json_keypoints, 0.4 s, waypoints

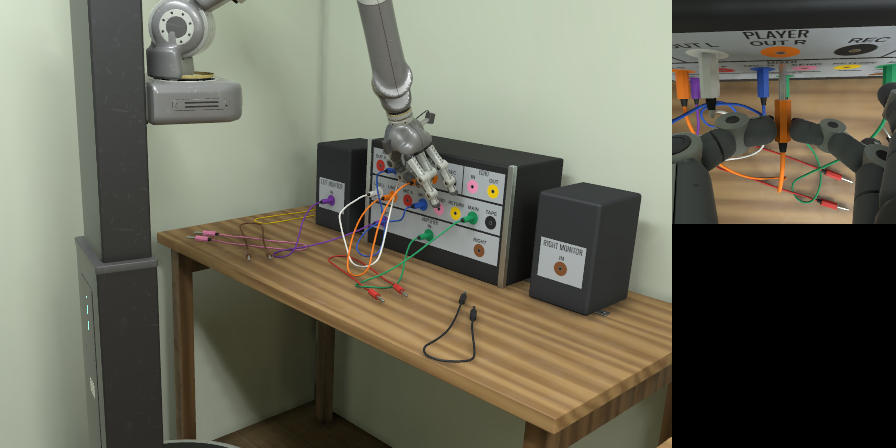R 614 -72 216, 38 11 -92, 15 -99 -5, 8, tips 0 -18 157, 30 93 177, 0 14 160, -30 93 177. Camera -419 -1528 599, 47 84 -27, 88 -48 3
{"arm": {"points": [567.7, -85.4, 325.8, 611.4, -58.3, 216.5, 615.8, -86.3, 215.0], "thumb": [0.0, -17.8, 157.5], "index": [30.3, 93.3, 177.1], "middle": [0.0, 13.8, 159.6], "ring": [-30.3, 93.3, 176.9]}}

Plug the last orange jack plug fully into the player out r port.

{"arm": {"points": [584.0, -82.4, 331.4, 623.7, -59.5, 220.0, 627.2, -79.7, 219.0], "thumb": [0.0, -8.2, 152.1], "index": [30.3, 93.4, 177.1], "middle": [0.0, -1.2, 151.5], "ring": [-30.3, 93.5, 176.8]}}
